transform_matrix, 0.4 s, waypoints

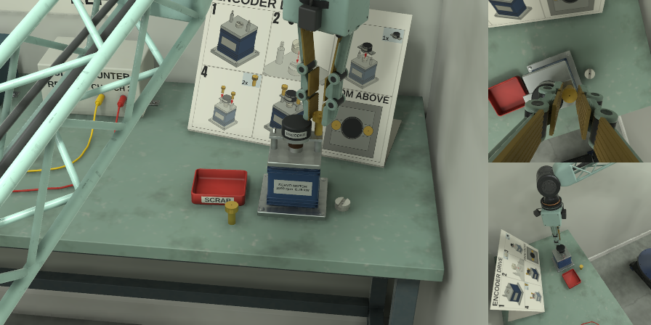R 1072 -289 199, 0 0 -100, -46 -89 0, 23. Base. Camera -159 -307 909, 82 10 -56, 12 -99 0
matrix: 0.886 -0.465 0.001 1.072 -0.465 -0.886 -0.002 -0.289 0.001 0.001 -1.000 0.199; gripper: 0.023
base: 0.000 0.000 0.000

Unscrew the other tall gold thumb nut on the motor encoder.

matrix: 0.859 -0.512 0.001 1.071 -0.512 -0.859 -0.002 -0.288 0.002 0.001 -1.000 0.199; gripper: 0.033
